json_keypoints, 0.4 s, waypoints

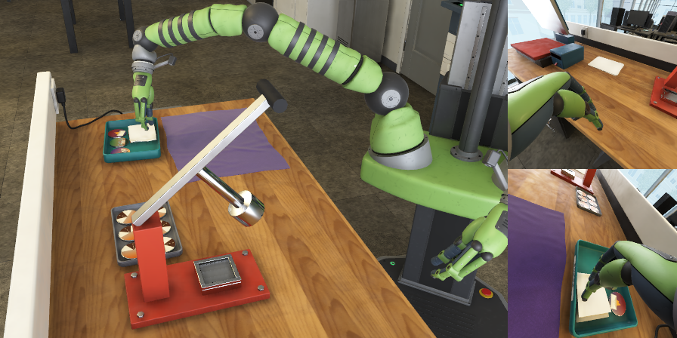R 312 -885 927, -4 1 -100, 95 31 -3, 9, tips 16 23 147, 15 61 144, 6 33 82. L 662 29 1019, 5 -57 -82, -100 -9 0, 7, tips 17 -26 146, 15 -61 144, 6 -34 83. Camera 1420 60 1634, -76 -40 -52, -47 88 0
{"right": {"points": [316.5, -885.9, 1047.0, 298.3, -889.4, 927.6, 326.2, -880.3, 926.6], "thumb": [15.9, 22.6, 146.6], "index": [14.9, 60.8, 143.9], "middle": [6.3, 33.3, 81.5]}, "left": {"points": [656.1, 97.0, 1117.4, 648.9, 27.5, 1018.9, 675.3, 29.8, 1019.0], "thumb": [16.6, -25.9, 146.5], "index": [14.9, -61.1, 143.9], "middle": [6.0, -33.9, 82.5]}}

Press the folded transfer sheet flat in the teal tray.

{"right": {"points": [356.0, -865.8, 1070.6, 338.6, -880.6, 952.0, 363.0, -867.0, 950.0], "thumb": [14.8, 20.7, 145.8], "index": [15.4, 60.6, 144.0], "middle": [6.3, 33.4, 82.5]}, "left": {"points": [656.4, 97.0, 1117.1, 649.7, 27.6, 1018.7, 675.1, 29.8, 1018.7], "thumb": [15.3, -20.1, 144.5], "index": [15.0, -60.8, 144.2], "middle": [6.0, -33.8, 82.3]}}
